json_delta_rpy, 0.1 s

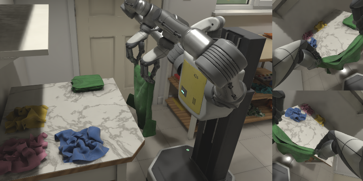R 376 -120 1019, -15 0 -99, 99 -1 -15, 0, tips 19 52 131, 20 61 136, 6 55 133, -11 53 131. L 378 71 1018, -14 -1 -99, -99 0 14, 0, tips 19 -50 131, 25 -64 136, 7 -57 134, -11 -54 131. Base. Camera 742 901 1457, -30 -82 -49, -95 31 5

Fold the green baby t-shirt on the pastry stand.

{}
